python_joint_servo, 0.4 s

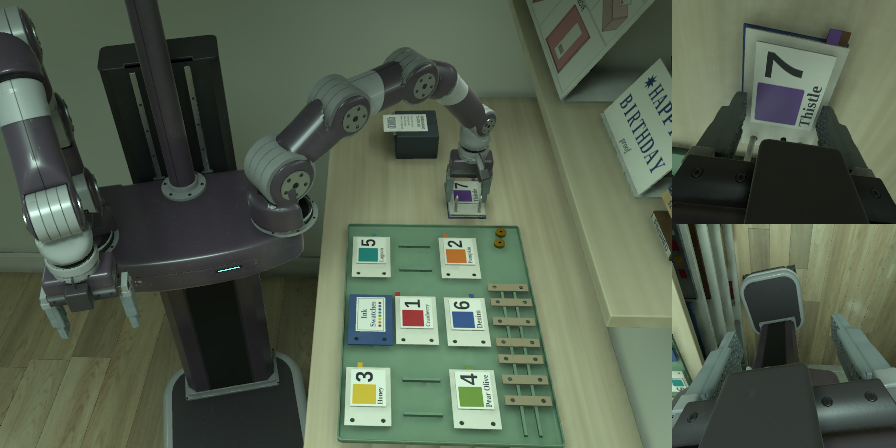R joints -14 -2 2 124 0 55 14, 326 -123 309, 0 0 -100, 0 -100 0, 94. L joints 114 58 18 63 -1 42 53, -143 646 24, 0 -1 -100, 23 97 -1, 74. Torso joints 718. Base. Camera 1040 132 1122, -72 12 -69, 18 98 -3
right.servo_j([-0.237, -0.027, 0.040, 2.167, 0.001, 0.962, 0.236])
right.gripper.move(0.094)
left.servo_j([1.984, 1.011, 0.319, 1.094, -0.013, 0.726, 0.932])
left.gripper.move(0.074)
torso.move(0.718)
base.move(0.000, 0.000, 0.000)

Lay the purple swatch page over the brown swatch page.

right.servo_j([-0.235, -0.027, 0.040, 2.168, 0.001, 0.961, 0.234])
left.servo_j([1.985, 0.975, 0.318, 1.115, -0.013, 0.746, 0.932])
